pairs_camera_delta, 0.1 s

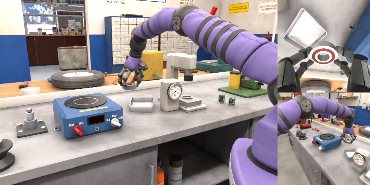R -47 -41 1126, -20 87 45, -73 17 -67, 55, tips 19 -36 146, 18 35 146, -18 34 146, -18 -36 146. Camera 391, 0 -97 -26

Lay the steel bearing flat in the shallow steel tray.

position x=+34 y=+14 z=+27 rotation rx=+0.0 ry=+0.2 rz=+0.0 grip=-15 thumb thumb_x=+0 thumb_y=+22 thumb_z=-6 index index_x=+0 index_y=-36 index_z=-12 middle middle_x=+0 middle_y=-35 middle_z=-12 ring ring_x=+0 ring_y=+38 ring_z=-12
